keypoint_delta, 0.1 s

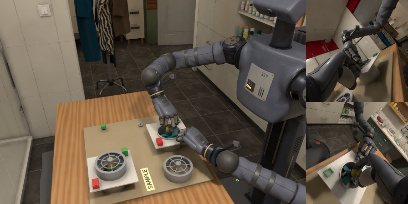R 54 655 872, 0 100 0, 58 0 -81, 17, tips 15 30 124, 23 62 125, 6 61 125, -10 43 56, -22 42 51. L 104 674 815, -51 64 57, 43 77 -48, 0, tips 21 -44 80, 17 -47 124, 6 -44 74, -10 -40 66, -22 -39 60. Base. Camera 757, -1 52 85, 100 2 0

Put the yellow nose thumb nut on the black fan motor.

R499502500516500492484500510t501522493i499491497m500488495r500500499l501500500 L500501500500500500500500500t500500500i500501499m500500501r500500499l500500500 B500500500
